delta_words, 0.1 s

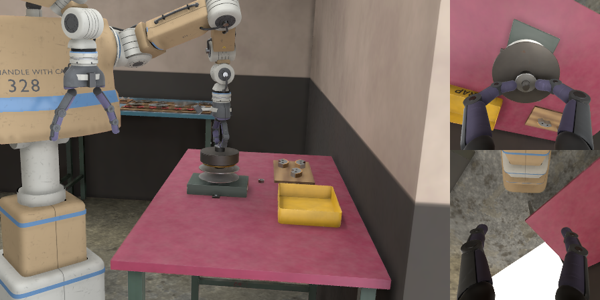R -306 233 1113, 0 100 0, 76 0 65, 126, tips 0 -74 146, 0 74 147. L -5 369 1570, 0 100 0, -30 0 95, 28, tips 0 24 130, 0 -21 130. Base. Camera 513, 1 23 97, 100 -3 0

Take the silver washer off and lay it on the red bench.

R right 0 L right 0 tipaway 0 close 15t500496499i500505498 B500500500
